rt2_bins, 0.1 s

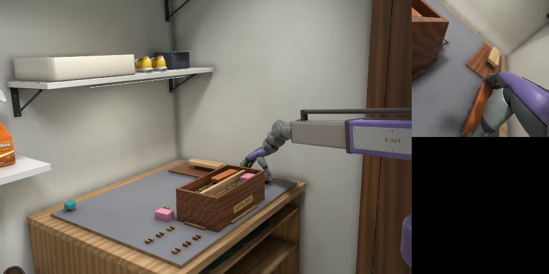R 847 -164 36, 1 0 -100, 98 19 1, 93, tips 14 -20 117, 21 113 114, 4 112 119, -12 114 114, -28 101 99. Base. Camera -134 923 535, 74 -63 -22, -65 -76 -3

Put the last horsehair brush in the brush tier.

0 128 128 140 128 128 126 0 128 128 128 128 128 128 128 128 128 128 128 128 128 128 128 128 128 128
